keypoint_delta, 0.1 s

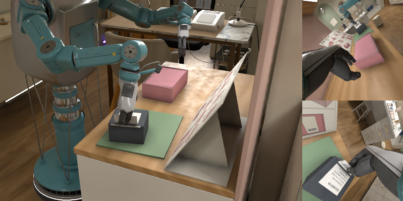R -76 552 922, -16 90 40, -13 38 -92, 0, tips 15 38 124, 21 52 126, 5 52 125. L 148 542 1509, -1 98 -21, 3 21 98, 36, tips 15 -21 125, 21 -72 125, 4 -72 125. Base. Camera 1486, 0 47 88, 100 -1 0

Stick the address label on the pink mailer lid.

R500500500t500502499i500497499m500500499 L500500500500499496500501504t500500500i500500500m500499501
